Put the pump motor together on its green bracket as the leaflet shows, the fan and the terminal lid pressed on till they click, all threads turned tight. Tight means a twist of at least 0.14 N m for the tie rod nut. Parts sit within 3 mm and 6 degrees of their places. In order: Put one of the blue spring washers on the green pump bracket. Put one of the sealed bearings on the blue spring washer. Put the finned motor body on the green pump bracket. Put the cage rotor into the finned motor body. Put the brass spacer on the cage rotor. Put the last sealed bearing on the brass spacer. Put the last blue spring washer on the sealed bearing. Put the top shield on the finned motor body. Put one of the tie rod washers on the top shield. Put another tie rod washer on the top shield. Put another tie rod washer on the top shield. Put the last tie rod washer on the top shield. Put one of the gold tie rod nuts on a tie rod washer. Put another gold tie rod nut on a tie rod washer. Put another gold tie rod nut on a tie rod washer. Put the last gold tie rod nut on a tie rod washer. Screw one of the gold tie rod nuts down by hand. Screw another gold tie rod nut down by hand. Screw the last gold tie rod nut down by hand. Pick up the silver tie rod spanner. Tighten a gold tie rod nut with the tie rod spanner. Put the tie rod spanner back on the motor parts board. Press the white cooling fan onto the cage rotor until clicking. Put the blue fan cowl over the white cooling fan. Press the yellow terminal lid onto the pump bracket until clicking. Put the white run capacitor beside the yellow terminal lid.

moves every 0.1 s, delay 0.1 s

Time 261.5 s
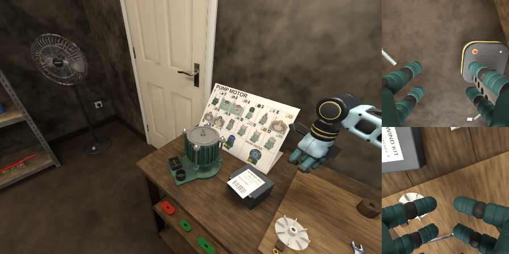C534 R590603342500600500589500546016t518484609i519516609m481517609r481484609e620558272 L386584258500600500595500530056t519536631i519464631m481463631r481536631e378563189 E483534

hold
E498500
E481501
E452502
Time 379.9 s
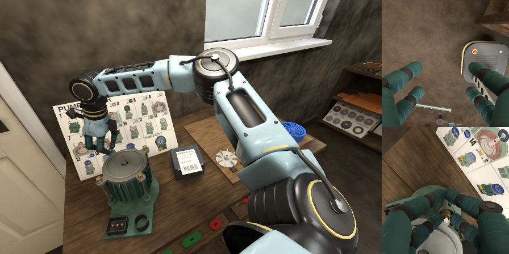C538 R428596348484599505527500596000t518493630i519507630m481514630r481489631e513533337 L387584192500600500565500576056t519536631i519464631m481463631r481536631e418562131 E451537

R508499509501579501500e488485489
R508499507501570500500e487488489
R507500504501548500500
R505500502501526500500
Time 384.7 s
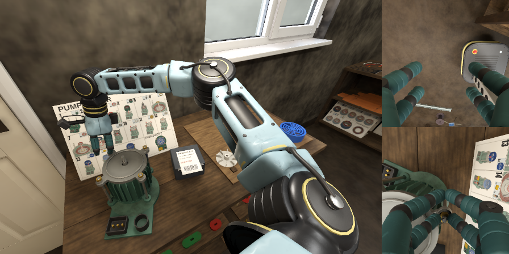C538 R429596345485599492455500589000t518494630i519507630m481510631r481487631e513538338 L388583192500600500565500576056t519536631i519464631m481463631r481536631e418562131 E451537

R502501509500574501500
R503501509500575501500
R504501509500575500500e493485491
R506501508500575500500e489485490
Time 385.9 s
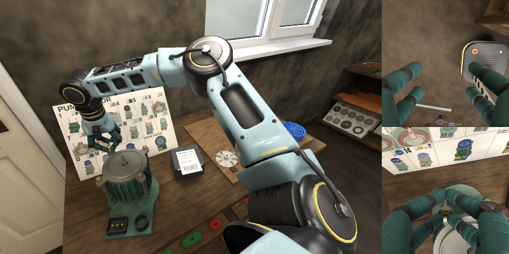C538 R431596351495599516595500531000t518494631i519507631m481510630r481489630e509528333 L387583192500600500565500576056t519536631i519464631m481463631r481536631e418562131 E451537

Rt500501499i500497499m500496499r500502500
Rt500497500i500502499m500500499r500499500
Rt500492500i500507500m500505500r500496500
Rt500490501i500510501m500507501r500494501
Ri500508501m500507501r500494501
Rt500496500r500497501
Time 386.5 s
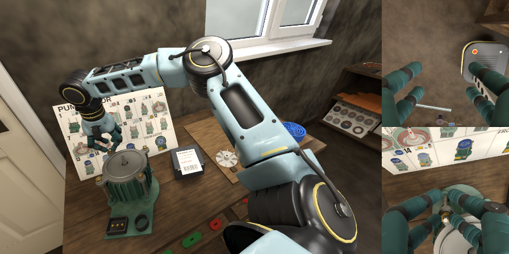C538 R431596351495599516595500531010t518487631i519513631m481514630r481486630e509528333 L387583192500600500565500576056t519536631i519464631m481463631r481536631e418562131 E451537

Rm500502500
hold
Rm500499500
hold
R501499500
R501498500
R501497500
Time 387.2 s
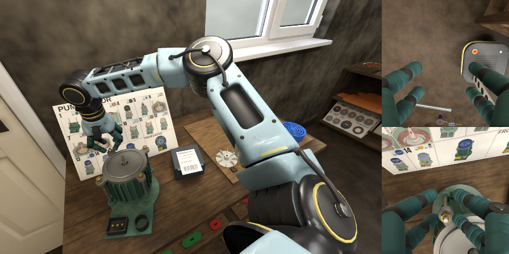C538 R431596351495599516595500531018t518483631i519517631m481517631r481483631e509528333 L388583192500600500565500576056t519536631i519464631m481463631r481536631e418562131 E451537

hold
hold
hold
R502488499500497500500
R503479499500493500500
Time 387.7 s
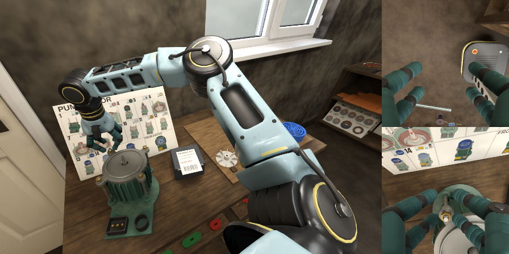C538 R431596351495599516595500531018t518483631i519517631m481517631r481483631e509528333 L388583192500600500565500576056t519536631i519464631m481463631r481536631e418562131 E451537

R506476497500480500500
R509480495500466500500
R512486493500451500500e525501509
R514491492500441500500e527505511
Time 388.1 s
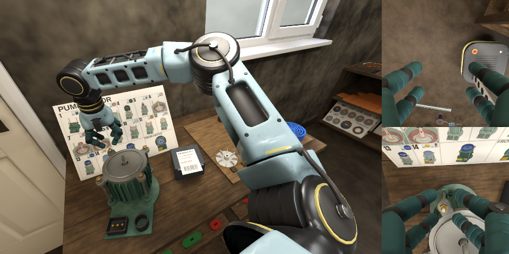C538 R432589350492598515588500548018t518483631i519517631m481517631r481483631e513526333 L388584192500600500565500576056t519536631i519464631m481463631r481536631e418562131 E451537

R515494492500435500500e527508511
R515496491500433500500e524512511
R515497491500432500500e520513510
R514497491499432500500e515514509
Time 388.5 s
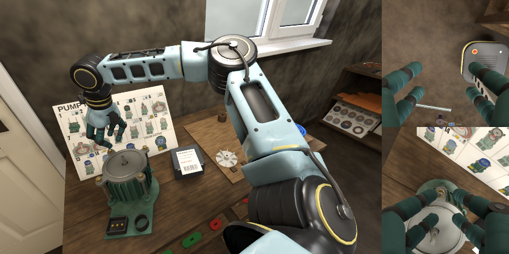C538 R436587347484598507539499592018t518483631i519517631m481517631r481483631e521528337 L387583192500600500565500576056t519536631i519464631m481463631r481536631e418562131 E451537

R514497491499432500500e510513507
R514498491499431500500e506513506
R514498491500431500500e502510504
R514497491500431500500
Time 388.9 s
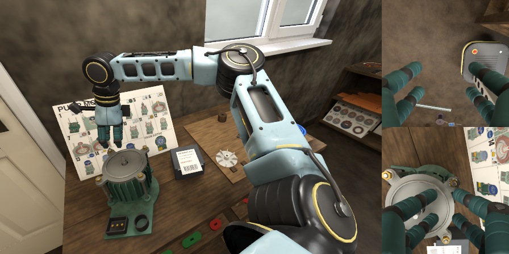C538 R440586344483599496475500597018t518483631i519517631m481517631r481483631e526532339 L387583192500600500565500576056t519536631i519464631m481463631r481536631e418562131 E451537

R514497491500432500500
R513497491499432500500
R513498490499432499500e490505500
R513497490500432499500e489502499
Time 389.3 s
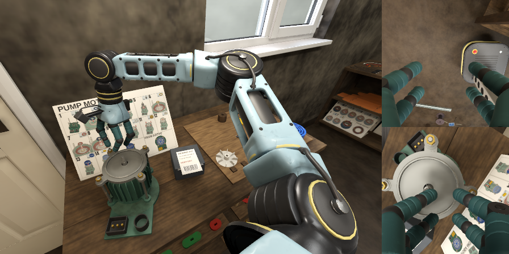C538 R444585341492599485411499546018t518483631i519517631m481517631r481483631e525535340 L387583192500600500565500576056t519536631i519464631m481463631r481536631e418562131 E451537

R513497490500431500500e490502499
R513497489500431500500e490502499
R514497489500431499500e491502499
R514498489500432499500e493501499
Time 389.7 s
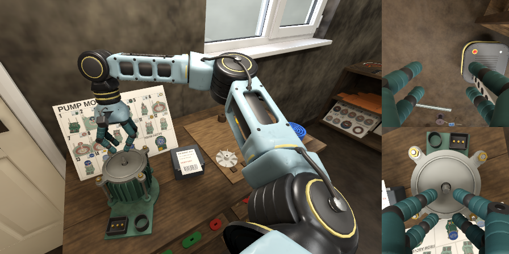C538 R449585338504599484404499472018t518483631i519517631m481517631r481483631e523536340 L387584192500600500565500576056t519536631i519464631m481463631r481536631e418562130 E451537

R514498489500432499500e495500499
R514499489500432499500e498499499
R514499489500432499500e501500500
R514500489500432499500e504501501
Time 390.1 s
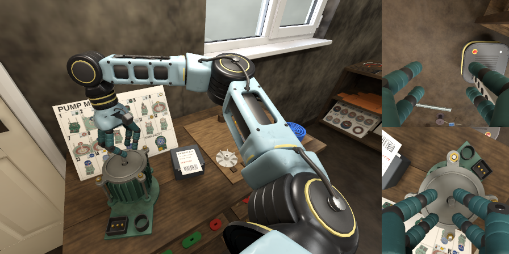C538 R452584335514599490441500419018t518483631i519517631m481517631r481483631e522536340 L387584192500600500565500576056t519536631i519464631m481463631r481536631e418562130 E451537

R514501489500432499500e507502502
R514504489500432499500e510504503
R515506489500432500500e513504503
R515508489500432500500e516506504
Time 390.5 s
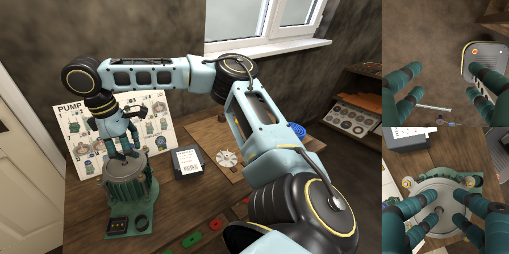C538 R457585331517599504521501402018t518483631i519517631m481517631r481483631e524537341 L387584192500600500565500576056t519536631i519464631m481463631r481536631e418562131 E451537

R515511489500432499500e519507504
R515513489500432499500e521508504
R514515490500436499500
R513515491500443499500
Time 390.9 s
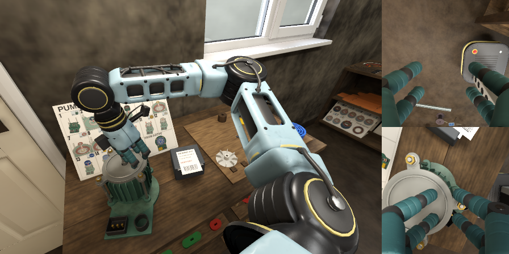C538 R461588328509598515582501443018t518483631i519517631m481517631r481483631e529539342 L387583192500600500565500576056t519536631i519464631m481463631r481536631e418562131 E451537

R510512494499460500500
hold
R503503499500491500500
hold
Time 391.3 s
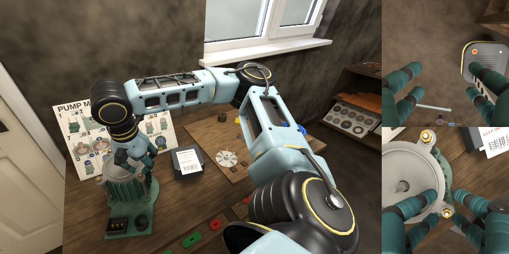C538 R464592326501598517600500490018t518483631i519517631m481517631r481483631e535542343 L387583192500600500565500576056t519536631i519464631m481463631r481536631e418562131 E451537

R501500499500499500500
hold
hold
R501503500500494500500
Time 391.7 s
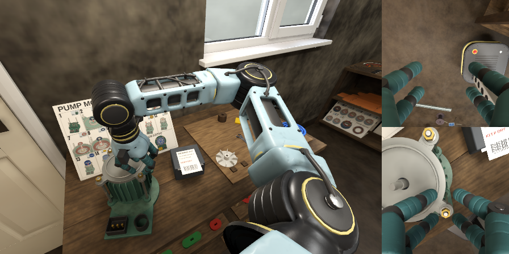C538 R464592326501598518600500493018t518483631i519517631m481517631r481483631e535542343 L387583192500600500565500576056t519536631i519464631m481463631r481536631e418562131 E451537

R500507500500488500500
R499510500500483500500
R498511501500483500500
R499508501500487500500
